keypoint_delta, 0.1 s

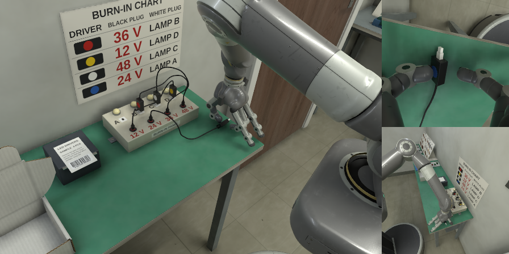R 184 737 837, 2 100 -3, 77 -3 -64, 34, tips 0 -30 158, 30 125 157, 0 28 160, -30 124 158. Base. Camera 754, 6 67 74, 100 -8 0

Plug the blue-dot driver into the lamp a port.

R507500495496500502503499496t500499501i500500500m500500500r500500499 B500500500
